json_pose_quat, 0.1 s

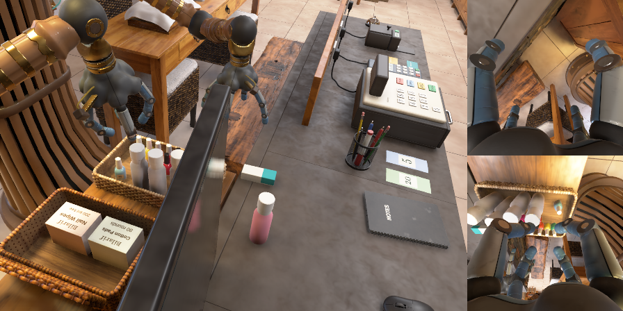R 491 -236 209, 3 23 -97, -76 64 13, 62, tips 0 -41 179, 40 0 179, 0 41 179, -40 0 179. L 660 138 71, 0 0 -100, 0 -100 0, 195, tips 0 110 179, 110 0 179, 0 -110 179, -110 0 179. Camera 929 -820 730, -19 73 -65, 94 33 9
{"right": {"position": [0.491, -0.236, 0.209], "rotation": [0.061, -0.411, 0.904, 0.101], "gripper": 0.062, "thumb": [0.000, -0.041, 0.179], "index": [0.040, 0.000, 0.179], "middle": [0.000, 0.041, 0.179], "ring": [-0.040, 0.000, 0.179]}, "left": {"position": [0.660, 0.138, 0.071], "rotation": [0.001, -1.000, 0.000, 0.001], "gripper": 0.195, "thumb": [0.000, 0.110, 0.179], "index": [0.110, 0.000, 0.179], "middle": [0.000, -0.110, 0.179], "ring": [-0.110, 0.000, 0.179]}}

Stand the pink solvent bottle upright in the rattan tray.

{"right": {"position": [0.544, -0.233, 0.210], "rotation": [0.054, -0.446, 0.890, 0.083], "gripper": 0.064, "index": [0.041, 0.000, 0.179], "middle": [0.000, 0.042, 0.179], "ring": [-0.042, 0.000, 0.179]}, "left": {"position": [0.660, 0.138, 0.070], "rotation": [0.000, -1.000, 0.000, 0.000]}}
